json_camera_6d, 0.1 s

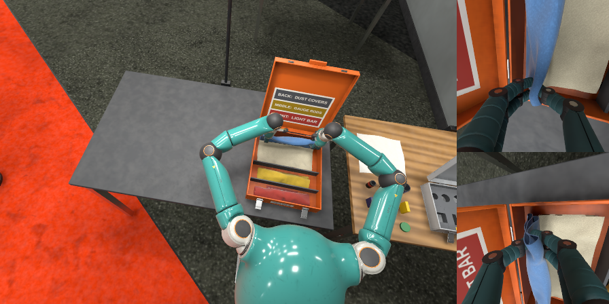R 437 -49 1204, 1 17 99, -19 97 -16, 0, tips 0 -9 146, 12 4 147, -12 5 146. L 197 -89 1214, 1 17 99, -18 97 -16, 0, tips 0 11 146, 12 -5 148, -12 -6 147. Base. Camera 1124, 5 -46 -89
{"right": {"position": [0.437, -0.049, 1.204], "rotation": [0.982, 0.185, -0.045, -0.190, 0.968, -0.161], "gripper": 0.000, "thumb": [0.000, -0.009, 0.146], "index": [0.012, 0.004, 0.147], "middle": [-0.012, 0.005, 0.146]}, "left": {"position": [0.197, -0.089, 1.214], "rotation": [0.984, 0.171, -0.043, -0.176, 0.971, -0.162], "gripper": 0.000, "thumb": [0.000, 0.011, 0.146], "index": [0.012, -0.005, 0.148], "middle": [-0.012, -0.006, 0.147]}, "base": [0.000, 0.000, 0.000]}

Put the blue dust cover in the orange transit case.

{"right": {"position": [0.434, -0.037, 1.206], "rotation": [0.982, 0.186, -0.044, -0.191, 0.959, -0.211], "gripper": 0.000, "thumb": [0.000, 0.020, 0.128], "index": [0.012, -0.021, 0.133], "middle": [-0.012, -0.017, 0.134]}, "left": {"position": [0.196, -0.078, 1.216], "rotation": [0.984, 0.171, -0.044, -0.176, 0.962, -0.208], "gripper": 0.000, "thumb": [0.000, -0.020, 0.128], "index": [0.012, 0.021, 0.134], "middle": [-0.012, 0.018, 0.134]}, "base": [0.000, 0.000, 0.000]}
